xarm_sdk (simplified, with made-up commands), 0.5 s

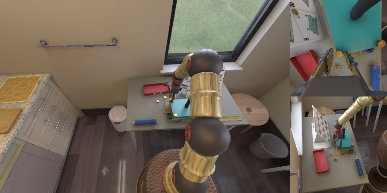R 585 -221 100, 0 0 -100, -92 40 0, 40. Base. Camera 51 168 951, 58 -16 -80, -27 -96 0
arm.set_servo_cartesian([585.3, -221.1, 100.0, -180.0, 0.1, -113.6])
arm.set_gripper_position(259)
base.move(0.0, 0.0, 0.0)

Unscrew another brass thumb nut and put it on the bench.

arm.set_servo_cartesian([584.5, -220.6, 95.3, -179.9, 0.1, -113.6])
arm.set_gripper_position(83)
